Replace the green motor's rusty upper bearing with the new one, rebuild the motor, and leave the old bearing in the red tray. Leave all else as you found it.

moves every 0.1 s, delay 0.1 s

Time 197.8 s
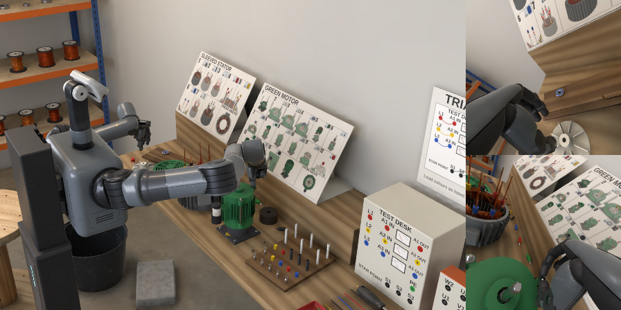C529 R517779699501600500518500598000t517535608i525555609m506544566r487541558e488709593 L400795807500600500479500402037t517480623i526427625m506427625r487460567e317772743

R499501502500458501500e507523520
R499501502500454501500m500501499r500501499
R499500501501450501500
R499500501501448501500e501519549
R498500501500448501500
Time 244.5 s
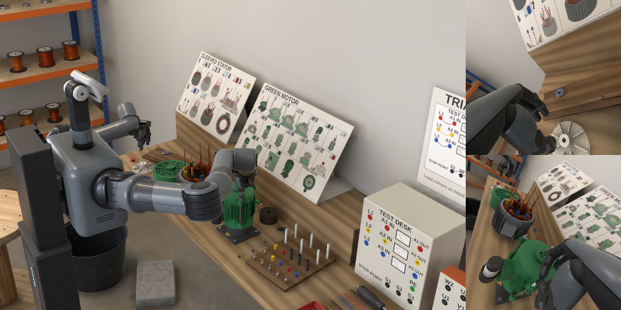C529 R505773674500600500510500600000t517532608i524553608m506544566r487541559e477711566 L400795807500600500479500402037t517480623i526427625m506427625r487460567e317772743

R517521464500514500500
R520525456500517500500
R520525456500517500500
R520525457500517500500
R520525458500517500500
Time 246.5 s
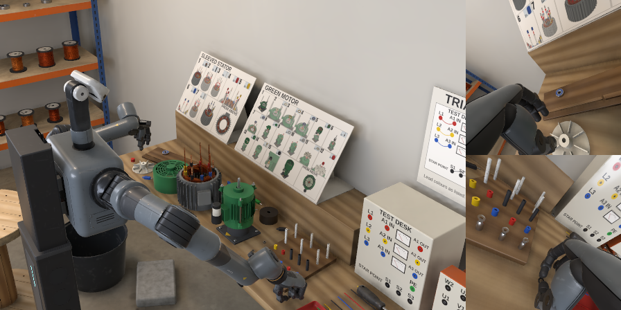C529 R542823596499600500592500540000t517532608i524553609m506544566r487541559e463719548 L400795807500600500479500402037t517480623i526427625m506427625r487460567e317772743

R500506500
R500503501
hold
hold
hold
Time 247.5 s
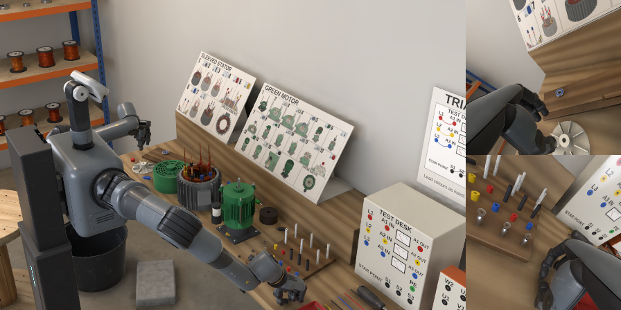C529 R542825596500600500592500540000t517532607i525554609m506544566r487541559e464719549 L400795807500600500479500402037t517480623i526427625m506427625r487460567e317772743

Rt500496500i500503500
Rt500494501i501507500m500500501r500500501
Ri501509500m500500505r500499504
Rt500498500i501509500m500500506r500499506
Rt500499500i500503500m500500506
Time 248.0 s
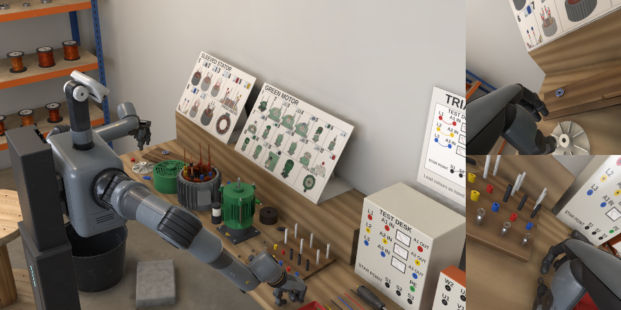C529 R542825596500600500592500540011t517526607i525564608m506544570r487540562e464719549 L400795807500600500479500402037t517480623i526427625m506427625r487460567e317772743

Rm500500504r500500504
R501494500t500502500i500501500m500500503
R500487502i500499500m500500501
R498478510t501504499i500497499m500500497r500500497
R495472521500499500500
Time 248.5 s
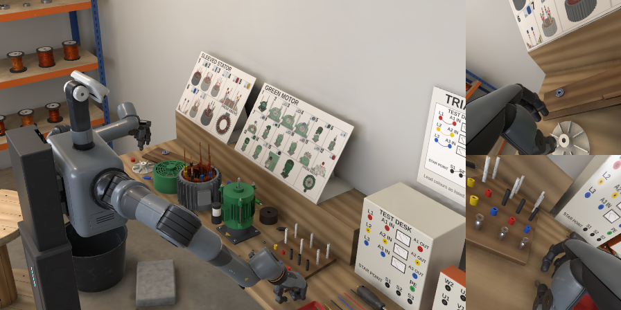C529 R542820597500600500592500540009t517528607i525563608m506544574r487540566e462716548 L400795807500600500479500402037t517480623i526427625m506427625r487460567e317772743

R492469531500498500500t500499500i500500501m500500501r500500501
R491469537500498500500t500501500i500499500m500500502r500500502
R490468540499498500500t499500501i500501501m500500503r500500503
R490468539499497500500t500501500i500499500m500500501r500500501
R490468540i500501501
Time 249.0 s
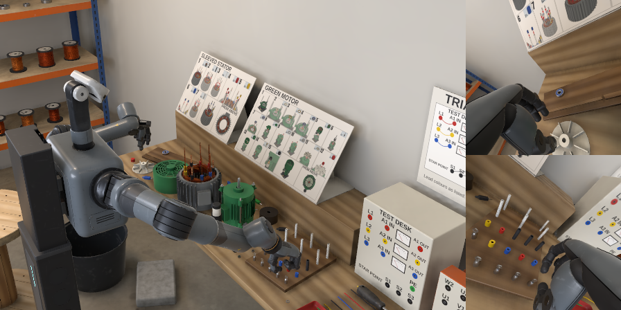C529 R537803617500600500590500543007t517530607i525562608m506544575r487540566e461712548 L400795807500600500479500402037t517480623i526427625m506427625r487460567e317772743

R490468540500498500500
R490468541500498500500
R491469540500497500500t500500501
R491469540
R491468540500498500500
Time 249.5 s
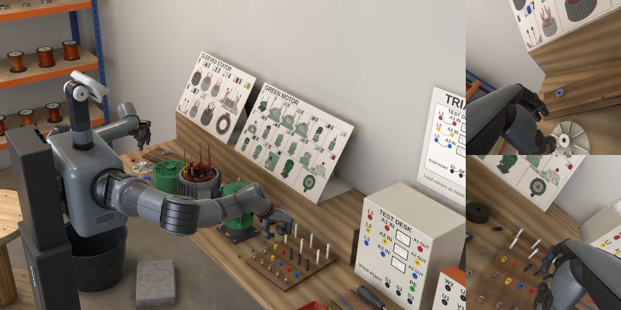C529 R532786638500600500588500547007t518530608i525563609m506544575r487540566e466712552 L400795807500600500479500402037t517480623i526427625m506427625r487460567e317772743

R490468540500498500500
R490469541500498500500
R489475543500498500500e520498523
R489482546500497500500
R489490549
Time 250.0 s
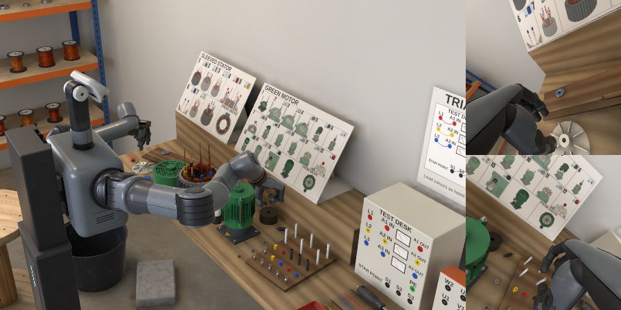C529 R527771661500600500586500550007t518530608i525563609m506544575r487540566e476711563 L400795807500600500479500402037t517480623i526427625m506427625r487460567e317772743

R488497550501498500500
R487500550501498500500
R488500550500498500500
R487499551500497500500e517503543
R488501548
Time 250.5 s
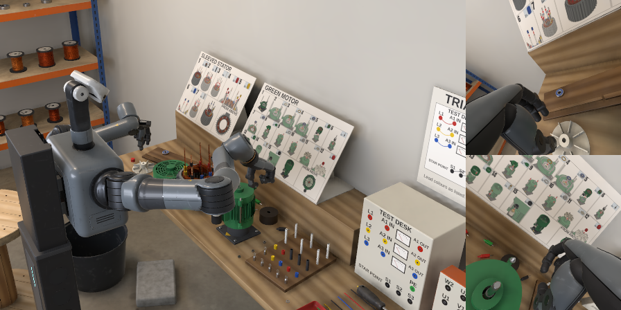C529 R520770689500600500584501554007t518530608i525563609m506544575r487540566e487715585 L400795807500600500479500402037t517480623i526427625m506427625r487460567e317772743

R491507534
R495513518501499500500
R498510506
R500504500
hold
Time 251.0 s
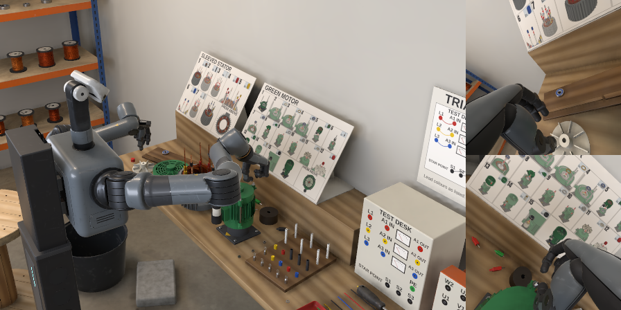C529 R518774699500600500584500555007t518530608i525563609m506544575r487540566e490718594 L400795807500600500479500402037t517480623i526427625m506427625r487460567e317772743

hold
R500505500
R500511499
R500512499
R500508500
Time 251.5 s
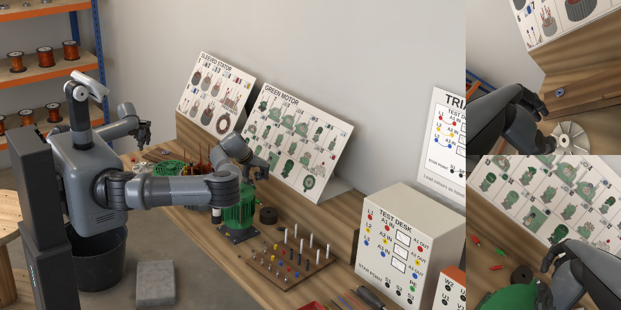C529 R518778698500600500584500555007t518530608i525563609m506544575r487540566e490719594 L400795807500600500479500402037t517480623i526427625m506427625r487460567e317772743

R500507500
R500507500
hold
hold
Rt500499500
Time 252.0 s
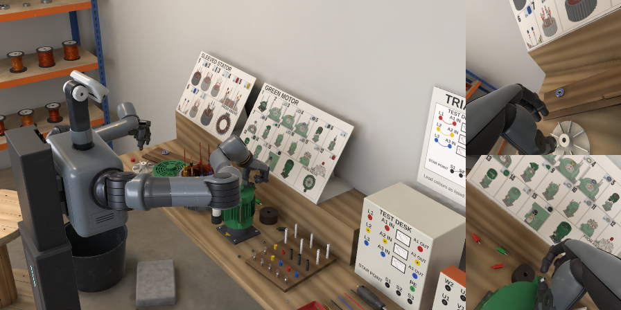C529 R517780698500600501584500555006t518530607i525563609m506544575r487540566e490720594 L400795807500600500479500402037t517480623i526427625m506427625r487460567e317772743

hold
Rt499499501
R500501500
R500500500
hold
Rt500499501
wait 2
Rt500504501i499495500
Rt500504500
Rt500504500i499495500
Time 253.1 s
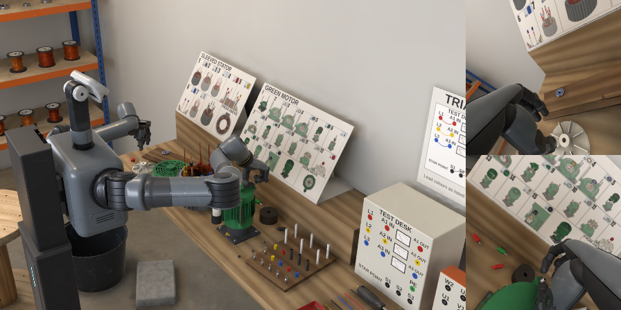C529 R517780698500600500584500555003t517532608i525559609m506544575r487540566e490720594 L400795807500600500479500402037t517480623i526427625m506427625r487460567e317772743

Rt500503500i499495500
Ri499495500
Rt500497500i500497499
Rt501500499
Rt501502498i500497497m500500497r500500497
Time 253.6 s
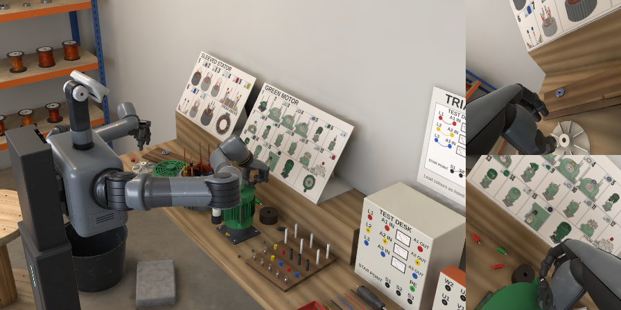C529 R518780699500600500584500555000t517533607i525555609m506544575r487540566e490720594 L400795807500600500479500402037t517480623i526427625m506427625r487460567e317772743

hold
Rt500504499i499496498m500500497r500500497
Rm500500497r500500497
Rm500500497r500500497
Rm500500497r500500497
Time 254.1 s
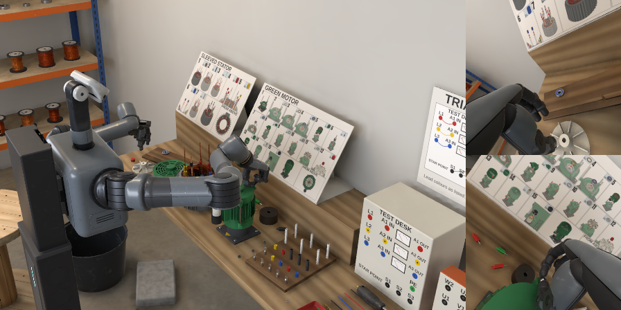C529 R518780698500600500584500555000t517533607i525555609m506544570r487540562e490720594 L400795807500600500479500402037t517480623i526427625m506427625r487460567e317772743

R500499500
R500498500m500500497r500501498
R500496500
R500495499
R500495499t501504499i500496498m500501498r500501499
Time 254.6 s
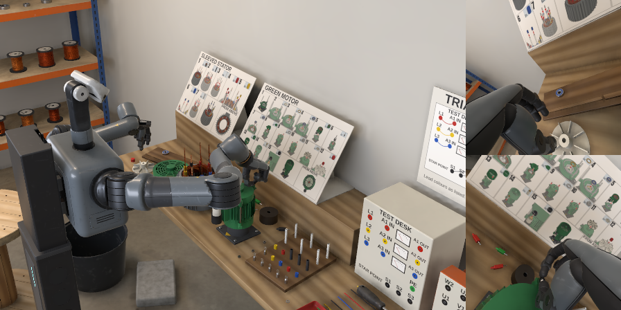C529 R518778698500600500584500555000t517533607i525554609m506544566r487541559e490720594 L400795807500600500479500402037t517480623i526427625m506427625r487460567e317772743

R500496500
R500496500
R500496500
R500495500
R500494500
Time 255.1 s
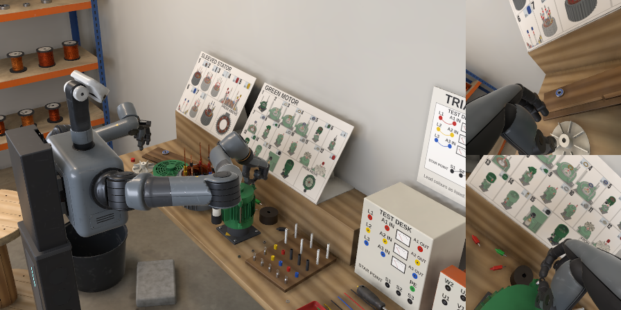C529 R517777698500600500584500555000t517533608i525554609m506545565r487542558e490719594 L400795807500600500479500402037t517480623i526427625m506427625r487460567e317772743

R500493500
R500492500
R500493500t502505498i500497499
hold
hold
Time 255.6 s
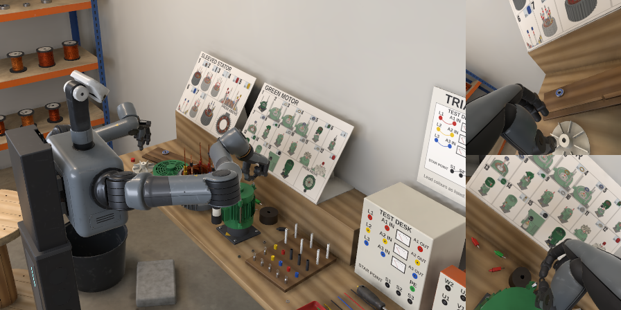C529 R518773698500600500584500555000t517533608i525554609m506545565r487542558e490718594 L400795807500600500479500402037t517480623i526427625m506427625r487460567e317772743

hold
R510500479e496496483
R520501459500501500500e491494465
R524503449e487494459
R524507448500501500500e485496461
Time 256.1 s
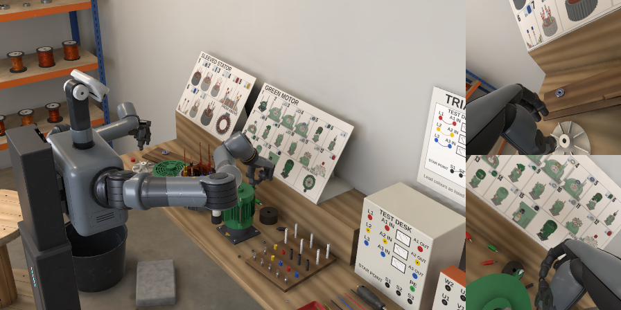C529 R524774685500600500584500554000t517533608i525554609m506545565r487542558e487716582 L400795807500600500479500402037t517480623i526427625m506427625r487460567e317772743

R523512451500502500500
R522518455
R522523456499501500500
R521526456500501500500
R521528457500502500500
